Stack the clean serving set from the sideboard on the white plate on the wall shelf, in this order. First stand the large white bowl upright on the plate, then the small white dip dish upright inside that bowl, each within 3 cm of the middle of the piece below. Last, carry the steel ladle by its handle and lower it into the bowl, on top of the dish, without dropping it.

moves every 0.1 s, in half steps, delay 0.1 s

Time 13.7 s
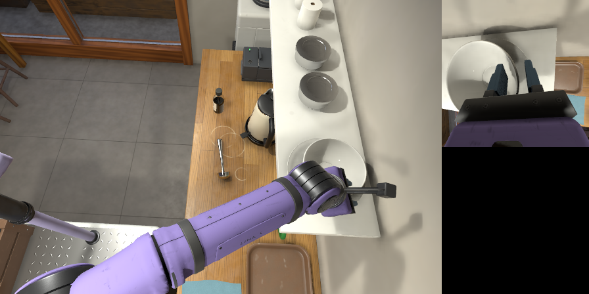C564 R576652294566573515511509401034e450604238

R474438494500500500538
R464430494
R439438493
R414454493498500500500
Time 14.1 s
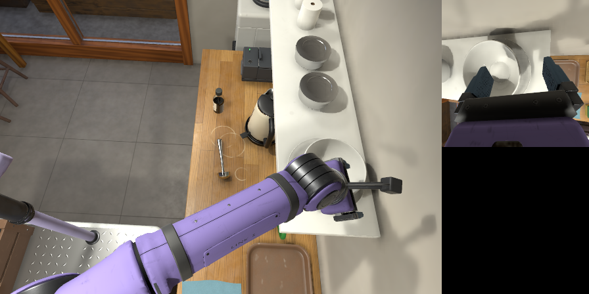C564 R570639293566574515511510401094e444600232

R400476494
R394494495498498502500
R394506495497498505500
R394516494
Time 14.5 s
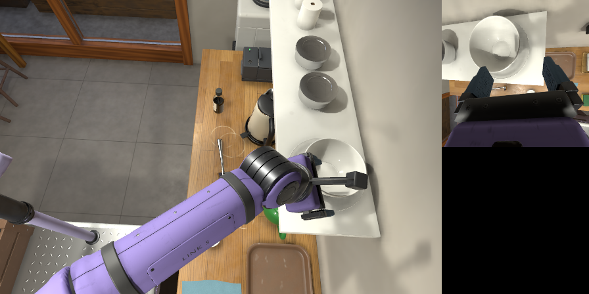C564 R551634292566574515512509401094e433597223

R396528495497498503500
R400542494
R408556494497498503500
R421568496
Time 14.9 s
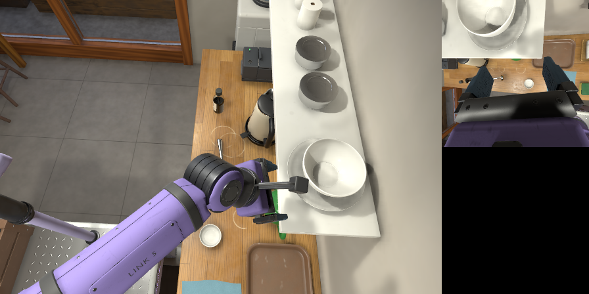C564 R527642291564576514513507401094e421594208

R434580497499498504500
R444586496497498505500
R456594496
R464598496498498502500
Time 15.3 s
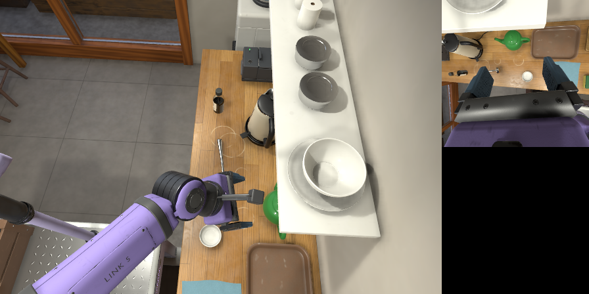C564 R513660290562577513514505401094e419594205

R470602497497498503500
R474602496497498503500
R476602495
R476600495499498504500
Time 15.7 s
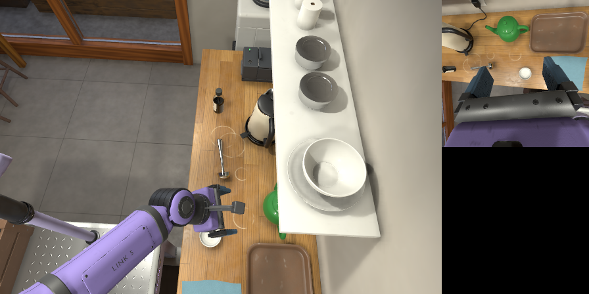C564 R508680289561578513515504401094e420594209

R477604497
R479602497497498503500
R477602497e525510566
R477600497498498502500e523514573
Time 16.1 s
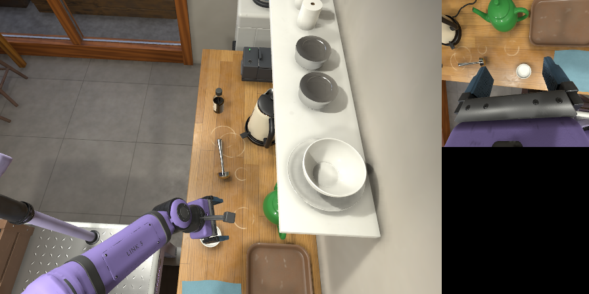C564 R503706288559580512517503401094e427596223

R475600498498498502500e525518581
R478600495498500502500e526524586
R477600497498500502500
R477600497498498502500
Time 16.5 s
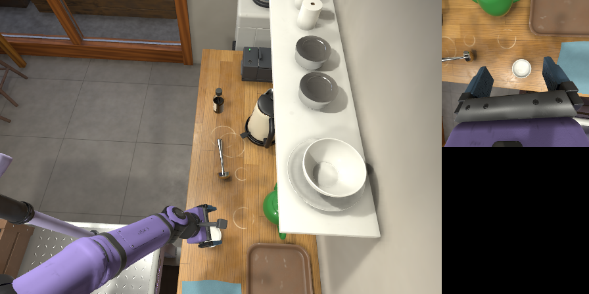C564 R499729288557581511517501402094e433601242

R479592497498498502500
R481584496498498502500
R483570496
R487554497500500502500
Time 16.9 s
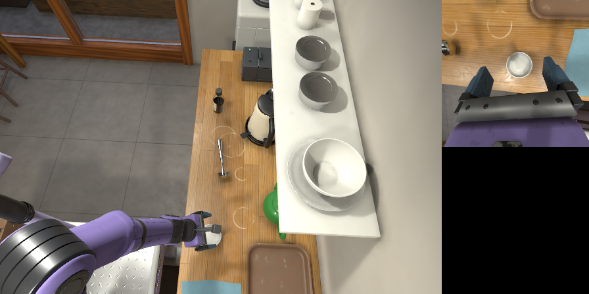C564 R494749287556582511519500402094e443610258

R492528500
R496508499
hold
hold
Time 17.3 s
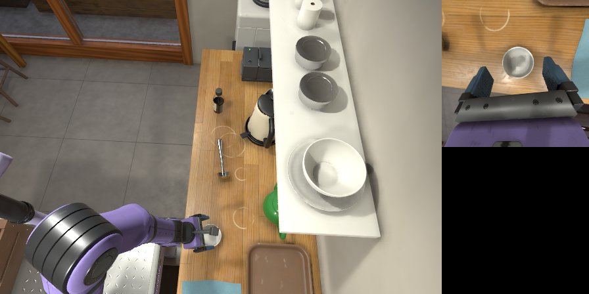C564 R493754287555583511519500402094e446612261

hold
R498498500
hold
R500500500
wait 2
